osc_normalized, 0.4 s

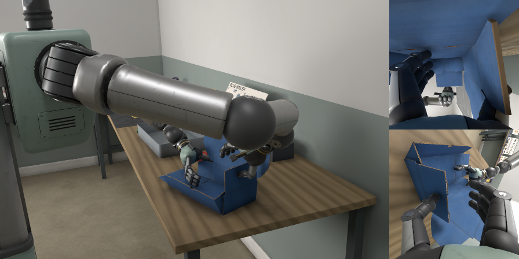R 549 -99 988, -5 80 -60, -16 58 80, 59, tips 0 -39 145, 23 38 147, 0 38 147, -23 38 147. L 576 120 862, 12 -86 -50, 99 7 13, 85, tips 0 53 145, 23 -51 146, 0 -50 147, -23 -50 147. Base. Camera -84 -971 1425, 47 83 -29, 86 -50 -5

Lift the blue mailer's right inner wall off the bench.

[-0.108, -0.206, 0.088, -0.257, -0.293, 0.301, 0.07, 0.000, 0.000, 0.000, 0.000, 0.000, 0.000, 0.000, 0.000, 0.000, 0.000, 0.000, 0.000, -0.002, -0.005, 0.002, 0.000, 0.000, 0.000, -0.33, 0.000, 0.000, 0.000, 0.000, 0.000, 0.000, 0.000, 0.000, 0.000, 0.000, 0.000, 0.000, 0.000, 0.000, 0.000]
